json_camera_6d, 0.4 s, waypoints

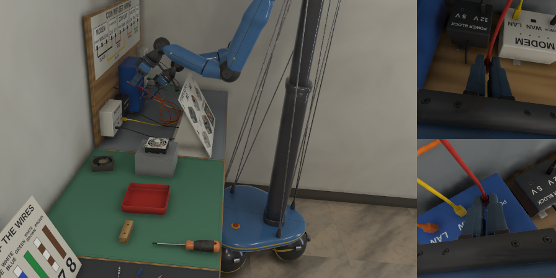R -313 -227 1928, -68 73 9, -3 9 -100, 11. L -346 -264 1696, -63 65 42, -12 45 -88, 11. Base. Camera 805, 6 -89 -46
{"right": {"position": [-0.313, -0.227, 1.928], "rotation": [0.732, 0.680, 0.039, -0.033, 0.093, -0.995], "gripper": 0.011}, "left": {"position": [-0.346, -0.264, 1.696], "rotation": [0.764, 0.611, 0.208, -0.120, 0.451, -0.885], "gripper": 0.011}, "base": [0.000, 0.000, 0.000]}

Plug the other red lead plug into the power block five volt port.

{"right": {"position": [-0.326, -0.208, 1.925], "rotation": [0.732, 0.680, 0.039, -0.033, 0.092, -0.995], "gripper": 0.000}, "left": {"position": [-0.346, -0.264, 1.696], "rotation": [0.764, 0.611, 0.208, -0.120, 0.451, -0.884], "gripper": 0.000}, "base": [0.000, -0.001, 0.000]}
